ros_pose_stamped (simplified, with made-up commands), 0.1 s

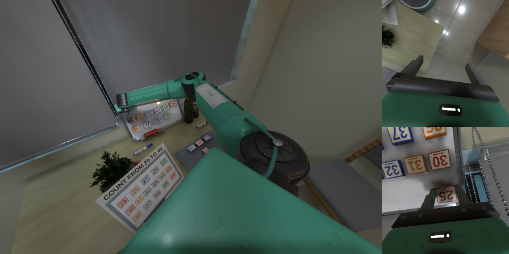R 855 -305 973, 68 -18 -71, 25 97 0, 51. L 504 498 1303, 0 0 -100, 0 100 0, 110. Base. Head -50 45. Camera 107 -61 1488, 45 -54 -71, -77 -64 0
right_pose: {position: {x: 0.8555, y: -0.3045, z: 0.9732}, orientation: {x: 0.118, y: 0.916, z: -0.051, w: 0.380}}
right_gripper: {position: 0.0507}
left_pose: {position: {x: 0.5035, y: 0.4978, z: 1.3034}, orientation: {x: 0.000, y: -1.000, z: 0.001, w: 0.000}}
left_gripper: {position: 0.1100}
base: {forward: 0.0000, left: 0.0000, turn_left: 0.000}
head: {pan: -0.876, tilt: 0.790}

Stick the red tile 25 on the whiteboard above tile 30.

right_pose: {position: {x: 0.8557, y: -0.3047, z: 0.9729}, orientation: {x: 0.117, y: 0.917, z: -0.051, w: 0.379}}
right_gripper: {position: 0.0416}
left_pose: {position: {x: 0.5040, y: 0.4979, z: 1.3035}, orientation: {x: 0.000, y: -1.000, z: 0.000, w: 0.000}}
base: {forward: 0.0000, left: 0.0001, turn_left: 0.000}
